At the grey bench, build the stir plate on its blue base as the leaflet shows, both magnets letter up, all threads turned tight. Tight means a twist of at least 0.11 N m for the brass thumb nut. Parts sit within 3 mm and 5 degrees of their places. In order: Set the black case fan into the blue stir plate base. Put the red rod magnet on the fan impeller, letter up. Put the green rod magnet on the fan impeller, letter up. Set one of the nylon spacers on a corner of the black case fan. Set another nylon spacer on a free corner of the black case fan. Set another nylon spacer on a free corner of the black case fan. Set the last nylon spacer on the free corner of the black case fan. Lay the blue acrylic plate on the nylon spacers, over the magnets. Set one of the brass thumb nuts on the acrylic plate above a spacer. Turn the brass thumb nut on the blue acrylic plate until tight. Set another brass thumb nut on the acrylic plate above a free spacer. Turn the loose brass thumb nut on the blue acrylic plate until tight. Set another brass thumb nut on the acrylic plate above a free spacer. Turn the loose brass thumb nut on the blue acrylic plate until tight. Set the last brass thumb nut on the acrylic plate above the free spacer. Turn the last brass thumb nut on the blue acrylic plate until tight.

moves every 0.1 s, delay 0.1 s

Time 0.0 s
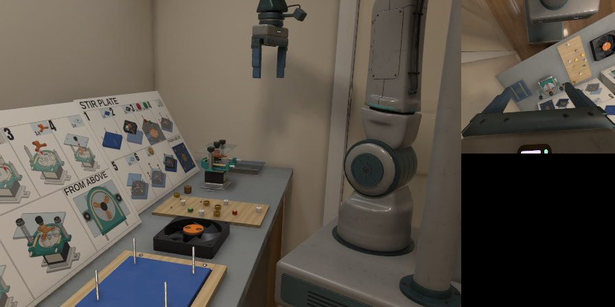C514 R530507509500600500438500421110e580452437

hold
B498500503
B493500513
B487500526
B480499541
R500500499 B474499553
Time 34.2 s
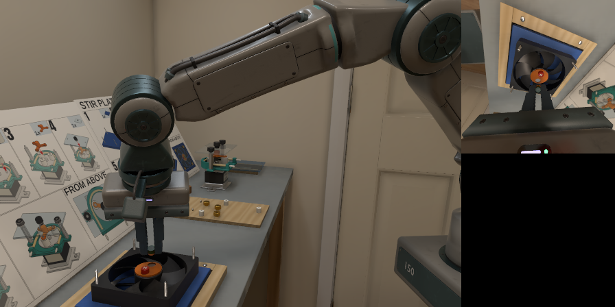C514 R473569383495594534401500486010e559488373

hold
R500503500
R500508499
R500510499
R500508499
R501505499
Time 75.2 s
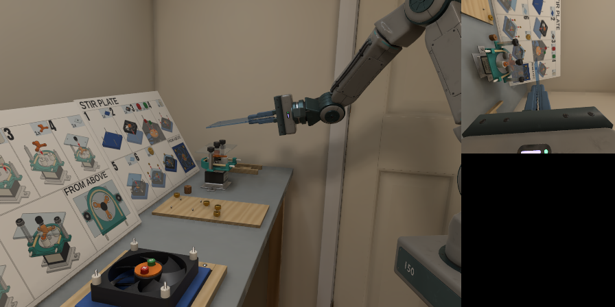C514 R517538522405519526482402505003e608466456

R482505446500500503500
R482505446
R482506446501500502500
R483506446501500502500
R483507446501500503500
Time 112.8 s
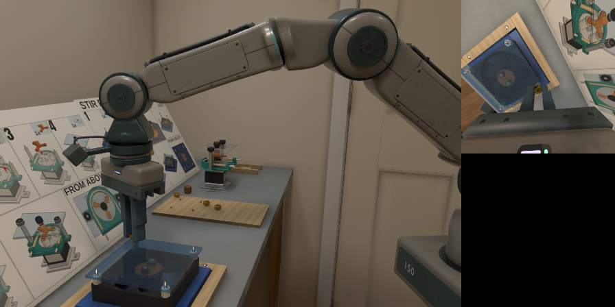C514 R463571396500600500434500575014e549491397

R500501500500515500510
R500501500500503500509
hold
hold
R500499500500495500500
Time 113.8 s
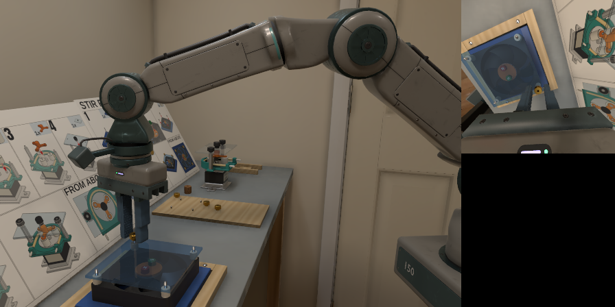C514 R463571396500600500410500543023e549491398

R500500500500441500500
R500500501499441500500e498499517
R500500500499440500500
R500500500500441500500
R501500499500441500500
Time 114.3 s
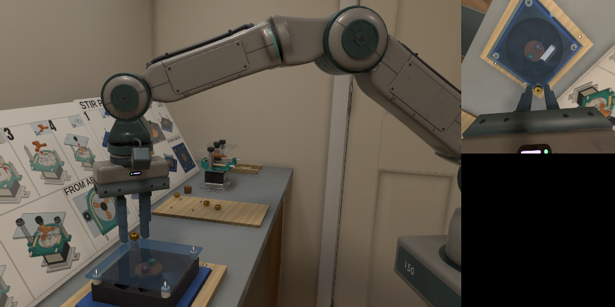C514 R463571397500600500417500443023e548491405

R501500500500441500500
R500500501500440500500
R500500500500440500500
R500500500500441500500
R500500501500441500500
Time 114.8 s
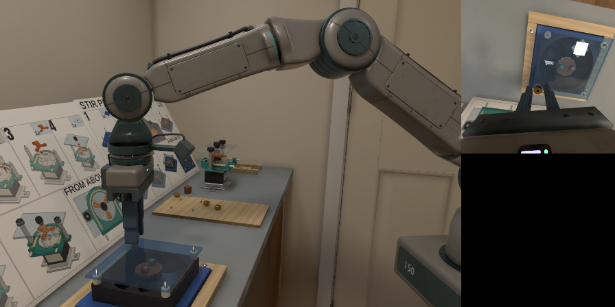C514 R463571396500600500508500400023e548491411

R500499500500441500500
R500499500500441500500e497506515
R500500500500441500500
R500500501500441500500
R500500500500440500500
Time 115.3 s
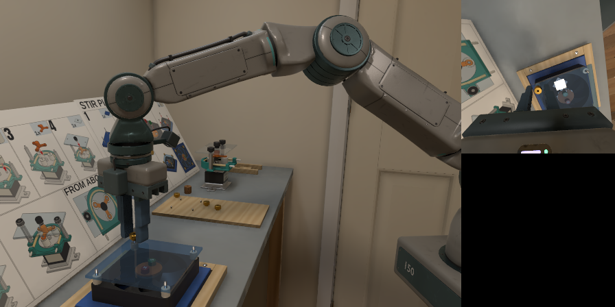C514 R463571397500600500590500456023e547494418

R500500500499440500500
R500500500499441500500
R500500500500441500500
R500500499500441501500
R500500500500441500500
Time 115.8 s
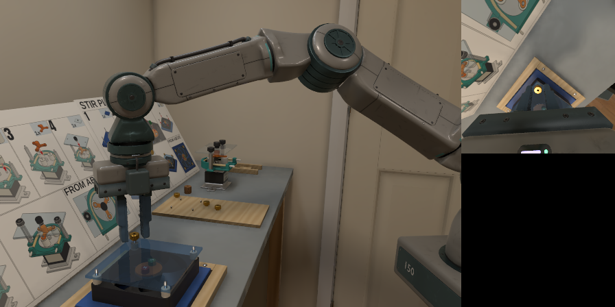C514 R463571396500600500583500556023e545496423

R500500501500444500500
R500500500500464500500
R500500500500485500500
hold
hold
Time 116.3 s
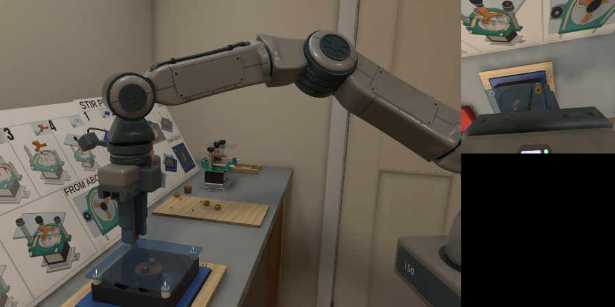C514 R463571397500600500533500594023e545499427

R500500500499501500476
hold
R500500500500500500500
Re499502503
R500500500500504500500
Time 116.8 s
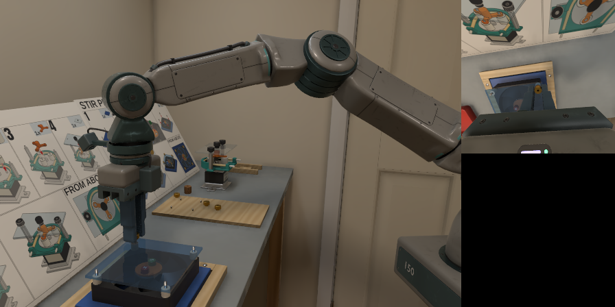C514 R463571396500600500533500594014e545499427

R500500500500523500500
R500500500500545500500
R500500500500557500500
R500500500500559500500
R500500500500559500500
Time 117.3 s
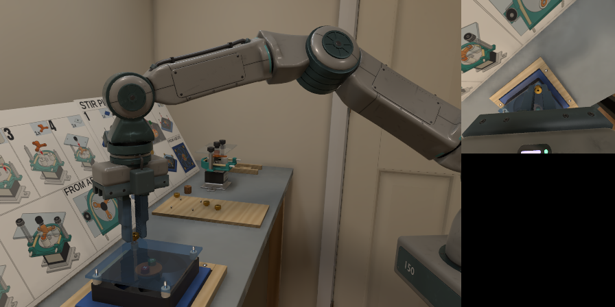C514 R463571396500600500582500557014e545497425

R500500500501559500500
R500500500501559500500
R500500500500559500500
R500500500500560500500e502497491
R500500500500560499500
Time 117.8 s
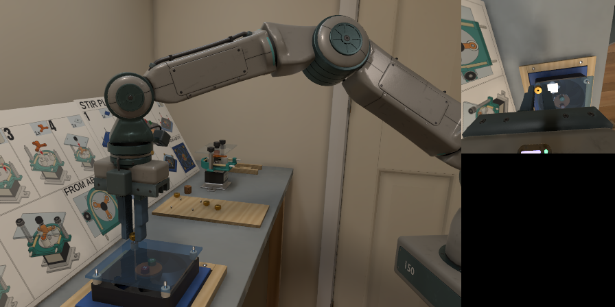C514 R463571396499600500591500458014e546493418

R501500500500559499500
R501501500500559499500
R501501500500559500500
R500501500501560500500
R500501500500560499500
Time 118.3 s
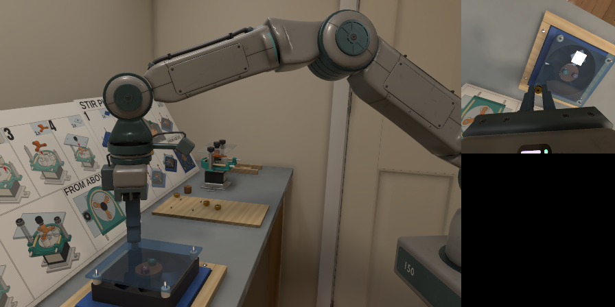C514 R463571396499600500509500400014e547492413

R500501500500559499500
R500501500500559500500
R500501500501559500500
R500501500501559500500
R500501500500559500500
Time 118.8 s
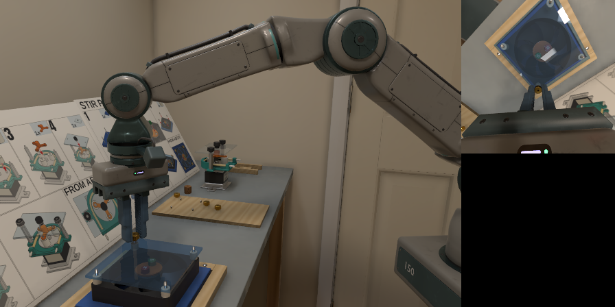C514 R463571397500600500418500442014e548491406

R500501500500560500500e501500491
R500501500500560500500
R500501500500559500500
R500501500500559499500
R500501500500559499500
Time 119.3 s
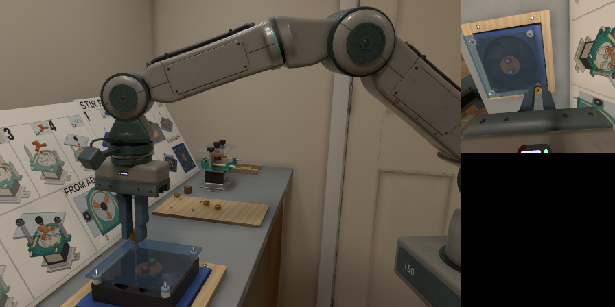C514 R463571397500600500409500542014e549491400

R500501500500556500500
R500501500501536500500
R500501500501515500510
hold
hold
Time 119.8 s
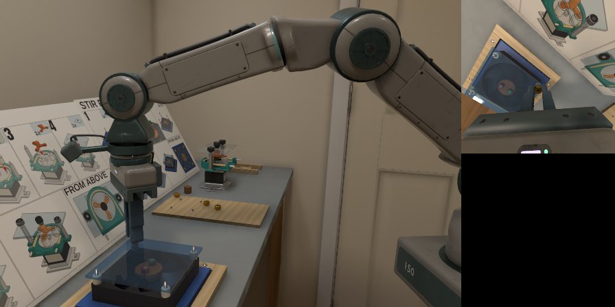C514 R463571396500600500452500588024e549492395

R500500500500499500500
R500499500500496500500
R500499500500476500500
R500500500500455500500
R500500501499443500500
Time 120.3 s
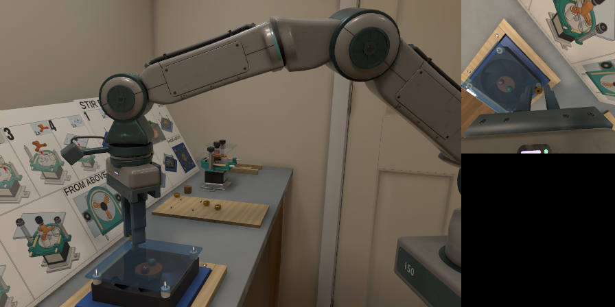C514 R463571396500600500435500576024e549491396

R500500501499441500500
R500499500500441500500
R500500500500441500500
R500500500500441500500
R500500500500440500500
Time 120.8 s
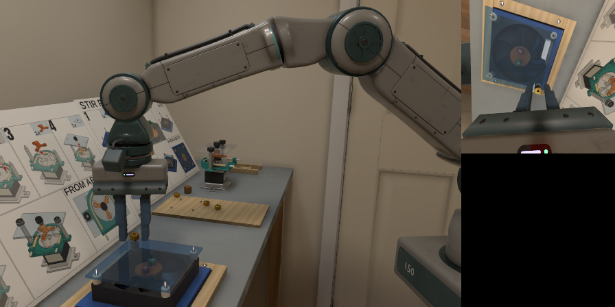C514 R463571396500600500402500482024e548491402

R500499500500440500500e498500516
R500500500500441500500
R500500501499441500500
R500500500499441500500
R500500500500441500500
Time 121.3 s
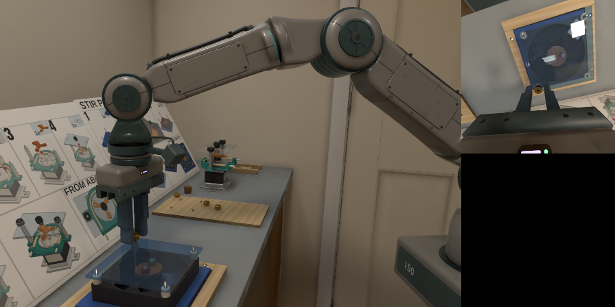C514 R463571396500600500466500406024e548491409

R500500500500441500500
R500500499500441500500
R500500500500440500500
R500500500500440500500
R500500500500441500500
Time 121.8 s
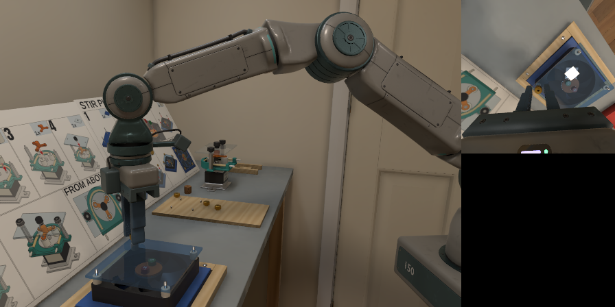C514 R463571396500600500565500424024e547493415

R500500500500441500500
R500499500500441500500e498506515
R500499500499441500500
R500500501499441500500
R500500500500441500500
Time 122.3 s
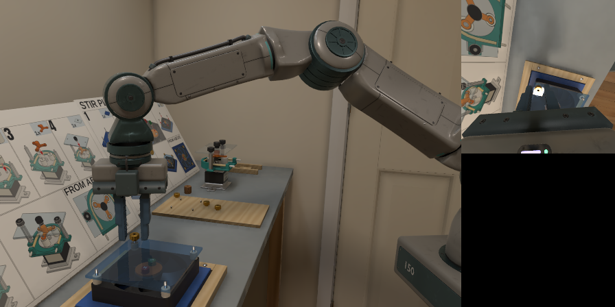C514 R463571397500600500599500517024e546495422

R500500499500440501500
R500500500500440500500
R500500501500445500500
R500500500500464500500
hold
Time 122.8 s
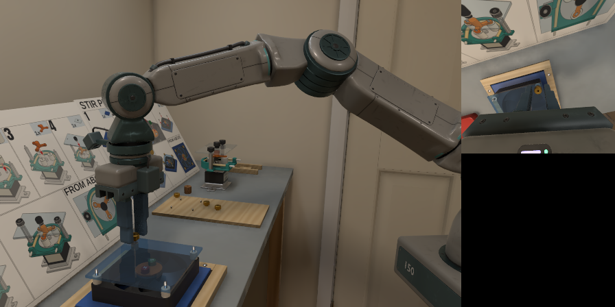C514 R463571397500600500539500592024e545499426

hold
hold
hold
R501500500500500500475
hold
hold
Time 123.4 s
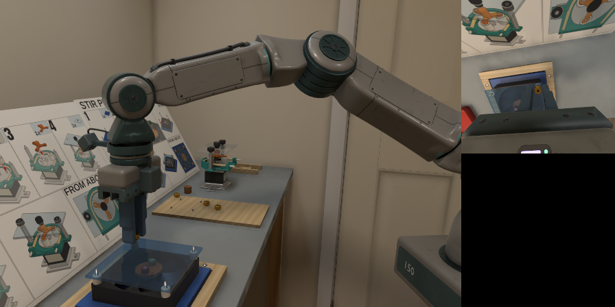C514 R463571397500600500534500594015e544499427

hold
R500499500500504500500
R500499500500523500500
R500500500500544500500
R500500500500556500500e502495493
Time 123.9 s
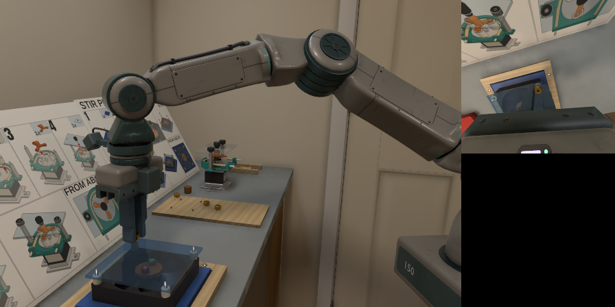C514 R463571397500600500552500585014e545498426

R500500500500559500500
R500500500500559500500
R500500500500559500500
R500500500500559500500
R500500500500559500500
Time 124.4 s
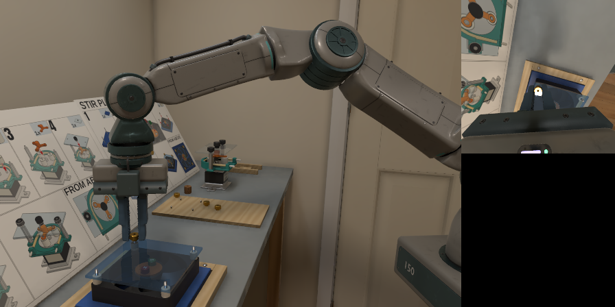C514 R463571396500600500600500499014e546495422

R500500500500559499500
R500500500501559499500
R500500500501559499500
R500500500500560500500
R500500500500560500500e502497491
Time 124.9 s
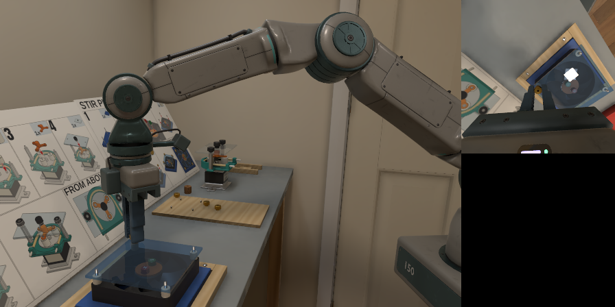C514 R463571396500600500550500413014e547493415

R500500500500559500500
R500500500500559500500
R500500500501559500500
R500500500501559500500
R501500500500559500500
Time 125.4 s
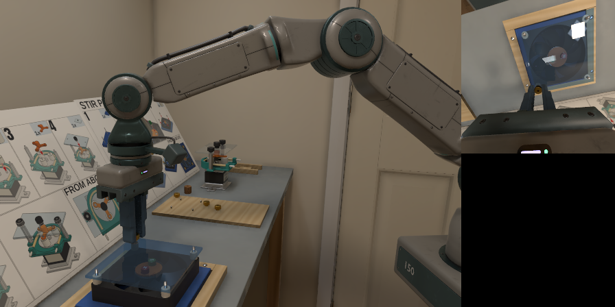C514 R463571396500600500450500413014e548491409

R501500500500559500500
R500500500500559500500
R500500500500559499500
R500501500500559499500
R500501500501559500500
